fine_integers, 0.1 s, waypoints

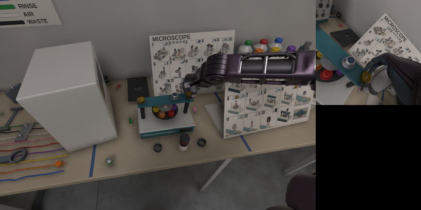R 512 -221 164, 0 0 -100, 100 3 0, 32, tips 12 17 104, 20 62 105, 5 62 106, -8 34 55, -18 33 49. Base. Head -12 48. Camera 128 -19 564, 66 -14 -74, -21 -98 0
51210,-22143,16408,21876,22508,41,3208,1245,1698,10401,2012,6173,10537,512,6159,10551,-833,3369,5490,-1819,3312,4947,0,0,0,-2081,8367

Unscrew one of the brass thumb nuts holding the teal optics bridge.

50508,-22077,16447,21876,22507,40,3135,1229,1711,10401,2009,6182,10536,503,6111,10553,-854,3320,5449,-1800,3310,4950,32,55,-10,-2073,8363
